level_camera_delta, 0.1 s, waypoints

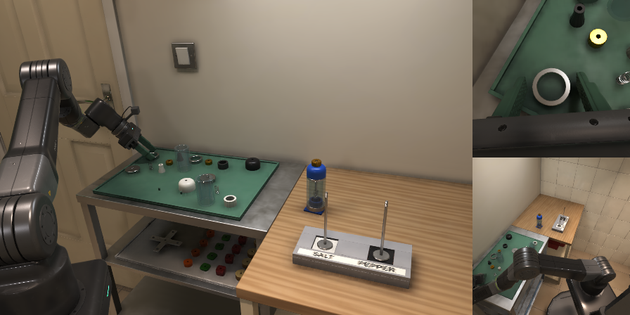R -346 575 1304, 64 77 7, 11 0 -99, 63. Base. Camera 603, -3 43 90, 100 7 0

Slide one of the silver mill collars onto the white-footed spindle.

R500500500500500502475 B500500500
